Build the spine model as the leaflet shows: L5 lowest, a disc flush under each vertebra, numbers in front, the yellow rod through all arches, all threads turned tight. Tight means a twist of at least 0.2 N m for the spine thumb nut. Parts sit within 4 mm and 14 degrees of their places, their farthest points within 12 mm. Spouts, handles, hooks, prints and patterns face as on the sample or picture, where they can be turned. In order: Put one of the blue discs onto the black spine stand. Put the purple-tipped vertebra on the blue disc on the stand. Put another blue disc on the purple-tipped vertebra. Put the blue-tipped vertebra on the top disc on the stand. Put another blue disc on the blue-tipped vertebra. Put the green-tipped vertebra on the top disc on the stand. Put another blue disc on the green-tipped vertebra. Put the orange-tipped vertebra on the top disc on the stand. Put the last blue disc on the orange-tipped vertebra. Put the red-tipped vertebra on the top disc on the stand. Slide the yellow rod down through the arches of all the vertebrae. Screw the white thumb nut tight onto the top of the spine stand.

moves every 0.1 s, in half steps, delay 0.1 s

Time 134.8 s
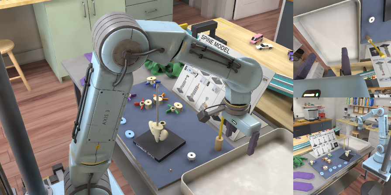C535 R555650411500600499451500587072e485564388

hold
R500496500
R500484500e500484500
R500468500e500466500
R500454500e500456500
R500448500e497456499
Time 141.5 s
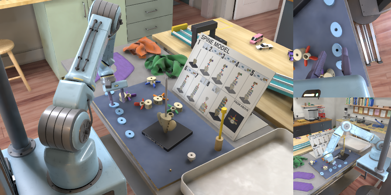C535 R460702521519586452407500462042e463592499

hold
hold
R503514501500498500500
R504528502500496500500
R504542502500496500500
R504546502500496500500
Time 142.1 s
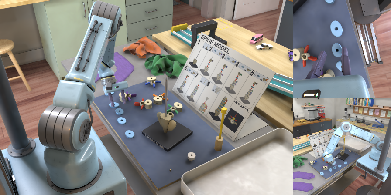C535 R461705522520586452408500461042e463595500

R504540502500496500500
R501528502
R499514498
hold
hold
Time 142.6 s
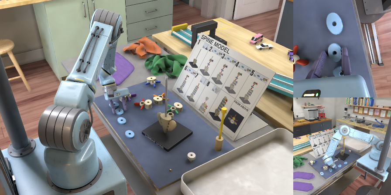C535 R461714522521586453409500459042e463602503

hold
R500500500500500500460
R500500500500500500460
R500500500500500500460
R500500500500500500465
hold
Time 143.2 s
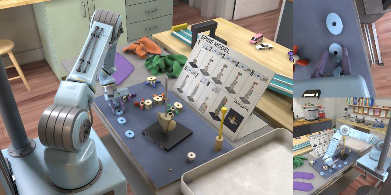C535 R461714522521586453409500459033e463601503

hold
hold
hold
R502480499
R504458495
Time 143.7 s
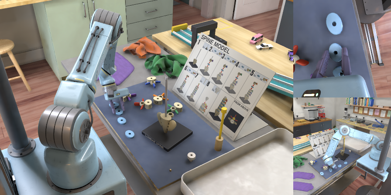C535 R461713522521586453409500459032e463601503

R513438483500496500500e514446473
R522424470498494501500
R530416461500492500500
R534414456500490500500
R535414453500490500500
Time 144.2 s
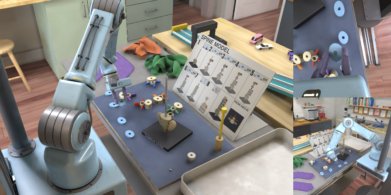C535 R467694515524586454411500454032e466585495

R536414452498490501500
R535416453498490501500
R537416454499490498500
R538416451499490498500
R537416449498488501500
